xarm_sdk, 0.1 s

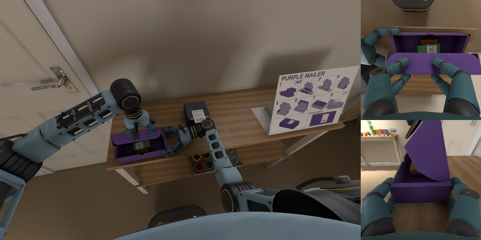R 449 -2 831, 2 96 -29, 100 -2 0, 108, tips 18 -59 131, 19 65 130, -19 62 131, -19 -59 132. L 454 77 943, 8 0 -100, 0 100 0, 44, tips 19 30 131, 19 -30 131, -19 -30 131, -19 30 131. Base. Head -12 53. Camera 125 -15 1424, 59 -12 -80, -20 -98 0
right.set_servo_cartesian([448.8, -1.5, 830.9, -179.9, -73.0, 88.7])
right.set_gripper_position(821)
right.move_thumb(18.5, -58.6, 130.8)
right.move_index(18.6, 65.4, 130.3)
right.move_middle(-18.6, 61.6, 131.2)
right.move_ring(-18.6, -59.2, 131.7)
left.set_servo_cartesian([454.1, 77.0, 943.4, 179.8, 4.9, 179.9])
left.set_gripper_position(333)
left.move_thumb(18.7, 30.1, 130.8)
left.move_index(18.6, -29.9, 130.6)
left.move_middle(-18.6, -29.9, 131.0)
left.move_ring(-18.6, 30.0, 131.0)
base.move(0.0, 0.0, 0.0)
head.move(-11.5, 52.8)

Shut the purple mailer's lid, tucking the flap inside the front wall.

right.set_servo_cartesian([448.7, -1.2, 830.4, -179.9, -72.9, 88.7])
right.set_gripper_position(709)
right.move_thumb(19.0, -47.6, 133.1)
right.move_index(19.6, 47.1, 135.1)
right.move_middle(-18.6, 42.6, 135.1)
right.move_ring(-18.6, -43.5, 134.5)
left.set_servo_cartesian([436.8, 77.0, 927.4, 179.9, 17.4, 179.9])
left.set_gripper_position(340)
left.move_thumb(18.6, 30.3, 131.1)
left.move_index(18.6, -30.2, 131.0)
left.move_middle(-18.6, -29.7, 131.3)
left.move_ring(-18.6, 29.8, 131.3)
base.move(0.1, -0.1, 0.0)
